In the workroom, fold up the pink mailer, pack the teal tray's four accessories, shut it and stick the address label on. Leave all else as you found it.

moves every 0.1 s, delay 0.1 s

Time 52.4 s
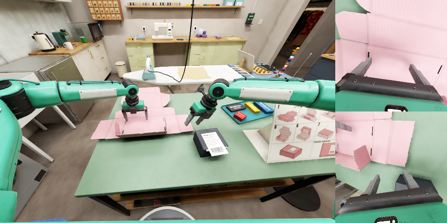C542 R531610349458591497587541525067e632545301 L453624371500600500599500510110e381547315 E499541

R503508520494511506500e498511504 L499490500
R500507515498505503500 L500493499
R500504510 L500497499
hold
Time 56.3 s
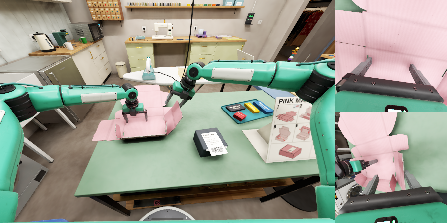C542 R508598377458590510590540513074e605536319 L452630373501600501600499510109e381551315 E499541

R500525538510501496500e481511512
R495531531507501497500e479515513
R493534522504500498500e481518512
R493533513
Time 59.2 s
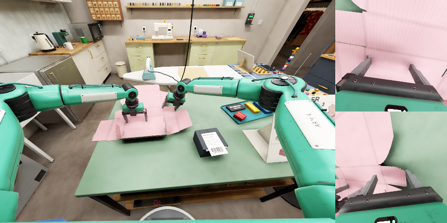C542 R501624397459589521591537518082e592551327 L452630373501600501599499510109e381551315 E499541

R496484495499498507500
R492482494500498508500
R485478491500498507500
R479477490499498505480
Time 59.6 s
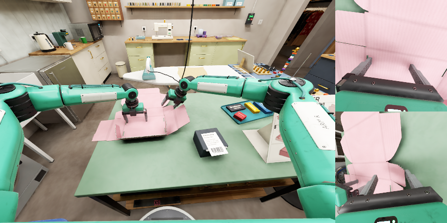C542 R499617394450585519586546520080e596551325 L451630373501600501600499510109e381551315 E499541

R476482491
R476489492499499501479e485493504
R476496496
R476503499499500500479
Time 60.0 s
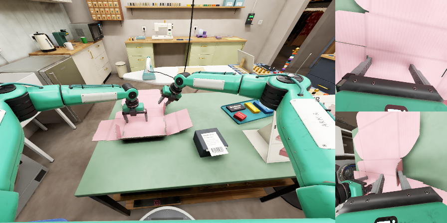C542 R488611392448584517585548521040e590549327 L452630373501600501600499510109e381551315 E499541

R479512502499501496500
R481519504498502492492
R482523505498504486500
R484523505499505480500
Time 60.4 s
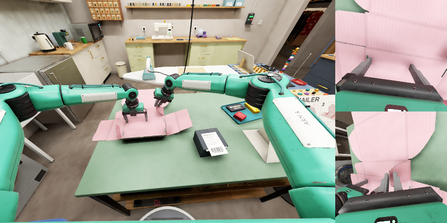C542 R479619393460590516591538517013e575549331 L452630373501600501600499510109e381551315 E499541

R489523504500505479500e444494503
R493520504500504482500e452500500
R498511503500502490500e471502500
hold
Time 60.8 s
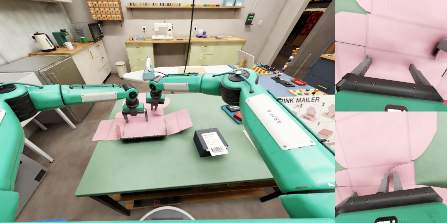C542 R476627395484597516598514512013e556548332 L452630373501600501600499510109e382551315 E499541

R502500500
hold
R502498500 L496507498500500501494
R504485500 L478502496500500499500
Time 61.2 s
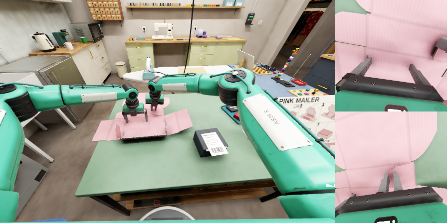C542 R476626395484597517598514512013e556547331 L451630372501600501600499509102e381551315 E499541

R507471499 L458495494500500496490
R508460494 L449489493501499491500e458501465
R507457488500500499519e510474495 L452483492501499487493
R503472477498500497500 L454481493502500487500
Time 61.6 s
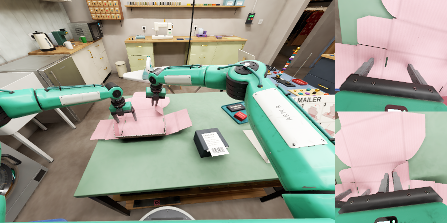C542 R479611392485597517598514512012e561537329 L432625370513599501599487510090e364551300 E499541

R498491469496500496538 L455483493502500487494
R495503466494500495500 L455485489501500486500
R495506466494501495519e492497499 L456485485501500486493
R496513468494501495500e490501500 L461487474501500486500
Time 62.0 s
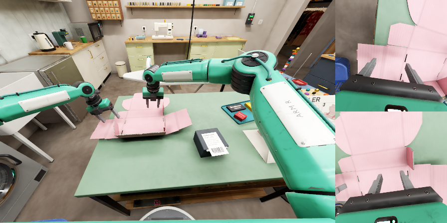C542 R477611379492599510599507510069e561533328 L412619366534594504594466509077e350555281 E499541

R498519473494500495514e489506501 L469490465501500487495
R499523481495500496500 L480495462501500490500
R500523489496500496507 L489498463501500493500
R501519495497500497500 L496500470500500496500
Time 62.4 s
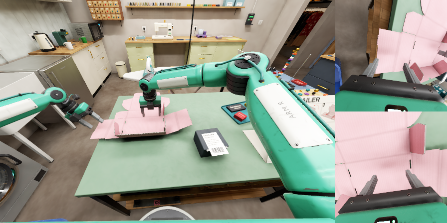C542 R476621370499600502600501510090e557537329 L401616349549587506586451509072e341559260 E499541

R501513497498500498500 L499501479
R501506499 L500500489
L500499496500500500497
R501499499
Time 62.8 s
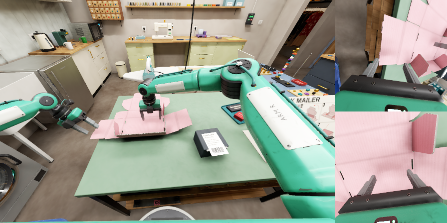C542 R476624370500600500600500510090e555539330 L401617345550587506586450509070e339559255 E499541

hold
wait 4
R502499499 L502498499
hold
L502499499
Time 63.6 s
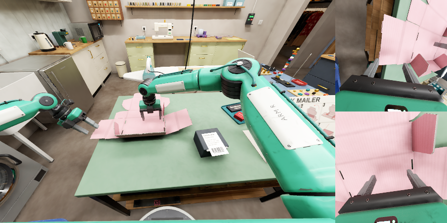C542 R476624370500600500600500510090e555539330 L401617345550587506586450509069e339559255 E499541

hold
hold
L499510501499501500500
L498519503499502500500
R501499499 L502518503
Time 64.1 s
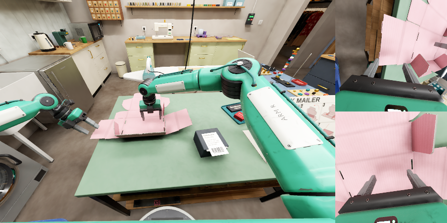C542 R476624370500600500600500510090e555539330 L401620346550587504586450508069e340560257 E499541

R501501498 L506511501
R499509497500501501500 L509506500
R497516496499502501500 L509502500
R497513497499502500500 L507500500
